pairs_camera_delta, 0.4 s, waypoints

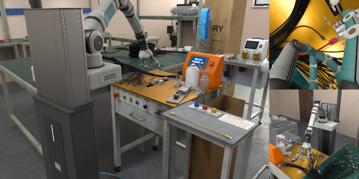R 102 -162 1676, 23 84 49, -73 48 -49, 0, tips 0 -7 136, 89 -29 145, 5 7 135, -6 5 136, -90 -29 145. Base. Camera 1277, -1 -94 -33

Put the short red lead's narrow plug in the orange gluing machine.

position x=+21 y=+52 z=-17 rotation rx=-0.6 ry=-0.3 rz=+0.8 grip=+1 thumb thumb_x=+0 thumb_y=+9 thumb_z=-8 index index_x=+1 index_y=+0 index_z=+0 middle middle_x=-6 middle_y=-7 middle_z=-6 ring ring_x=+7 ring_y=-6 ring_z=-6 little little_x=-1 little_y=-1 little_z=+0 | base forward=+0 left=+0 turn_left=+0.0
